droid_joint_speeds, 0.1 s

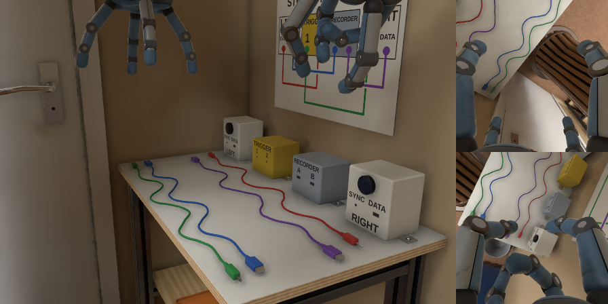R joints 32 11 -46 105 31 -102 30, 585 -51 1091, 2 40 -91, 100 -9 -1, 2, tips 0 -47 179, 47 0 179, 0 -26 114, -47 0 179. L joints 89 -45 -45 137 -29 -109 36, 314 247 1086, -7 -15 -99, 11 -98 14, 195, tips 0 110 179, 110 0 179, 0 -110 179, -110 0 179. Torso joints 688. Base. Camera 264 -607 1127, 25 93 -26, 96 -27 0

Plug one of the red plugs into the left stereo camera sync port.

[-0.04, 0.04, -0.17, 0.05, -0.23, 0.01, -0.47, 0.99, 0.000, 0.000, 0.000, 0.000, 0.000, 0.000, 0.000, 0.000, 0.000, 0.000, 0.000, 0.000, 0.00, 0.00, 0.00, 0.00, 0.00, 0.00, 0.00, 0.00, 0.000, 0.000, 0.000, 0.000, 0.000, 0.000, 0.000, 0.000, 0.000, 0.000, 0.000, 0.000, 0.000, 0.000, 0.000, 0.00]
